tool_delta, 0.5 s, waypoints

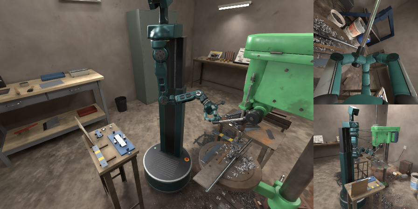R 349 529 743, -4 20 -98, -87 -48 -7, 0, tips 0 -7 134, 5 3 135, -6 4 135. Base. Camera 1503, -2 47 88, 100 4 0

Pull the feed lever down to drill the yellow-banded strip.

R495494505500500500500t500507493i487493486m512493487 B500500500
